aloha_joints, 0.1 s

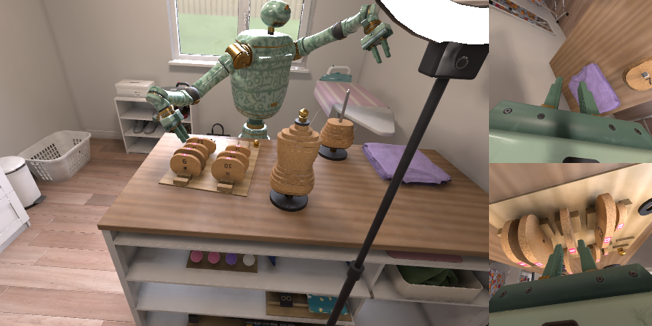R joints -15 46 69 78 127 -140 -31, 223 -661 923, 41 32 -85, -63 78 -1, 28. L joints 124 8 -97 52 115 -73 148, 696 19 1286, 66 -27 -70, -71 7 -70, 29. Torso joints 331. Base. Camera 1149 -1144 1443, -62 57 -53, 66 75 5
[2.172, 0.133, -1.695, 0.907, 2.008, -1.269, 2.576, 0.26, -0.269, 0.806, 1.203, 1.353, 2.216, -2.446, -0.533, 0.25, 0.331, 0.000, 0.000, 0.000]

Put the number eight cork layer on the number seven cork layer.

[2.172, 0.133, -1.695, 0.906, 2.008, -1.270, 2.575, 0.26, -0.198, 0.764, 1.188, 1.300, 2.184, -2.424, -0.604, 0.25, 0.331, 0.000, 0.000, 0.000]
